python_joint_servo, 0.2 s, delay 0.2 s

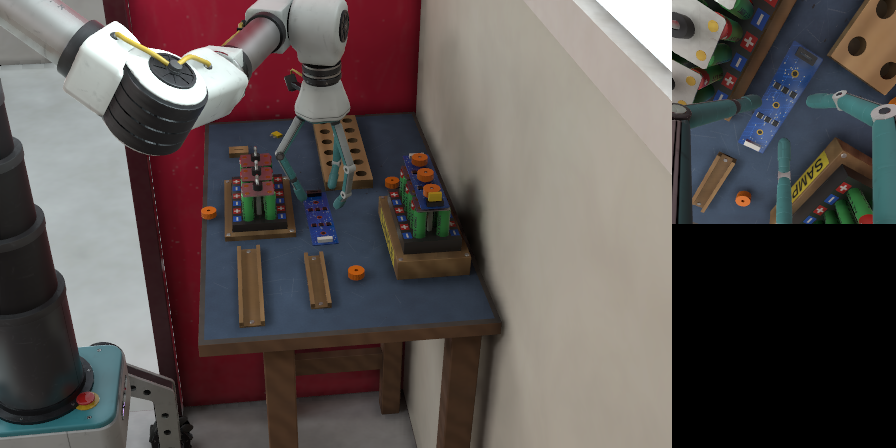R joints 55 28 -78 98 58 -89 66, 541 -65 45, 0 0 -100, 100 2 0, 56, tips 0 -34 199, 30 17 199, -30 18 200. Torso joints 454. Camera 410 -1320 804, 10 83 -55, 99 -12 -1
arm.servo_j([0.952, 0.487, -1.360, 1.711, 1.014, -1.545, 1.148])
arm.gripper.move(0.056)
arm.move_thumb(0.000, -0.034, 0.199)
arm.move_index(0.030, 0.017, 0.199)
arm.move_middle(-0.030, 0.018, 0.200)
torso.move(0.454)

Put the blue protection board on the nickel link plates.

arm.servo_j([0.946, 0.480, -1.364, 1.700, 1.006, -1.537, 1.148])
